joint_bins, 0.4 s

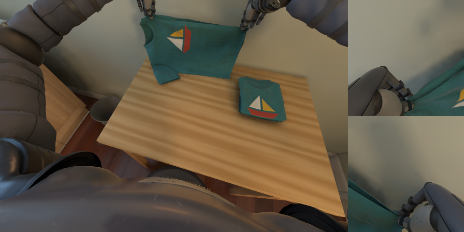R joints 98 33 -86 89 49 -69 63, 699 -125 1003, 31 0 -95, 95 0 31, 0, tips 16 37 125, 21 50 126, 8 51 126, -12 47 122, -28 49 109. L joints 89 46 -72 91 50 -67 47, 700 239 1003, 31 0 -95, -95 0 -31, 0, tips 15 -37 125, 21 -52 126, 2 -50 126, -13 -47 121, -27 -49 109. Torso joints 566. Camera 115 15 1260, 48 11 -87, 22 -98 0

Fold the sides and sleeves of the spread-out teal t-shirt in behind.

129 128 124 129 128 131 131 0 128 128 128 128 128 128 128 128 128 128 128 128 128 128 128 128 129 124 129 127 130 131 0 128 128 128 128 128 128 128 128 128 128 128 128 128 128 128 147
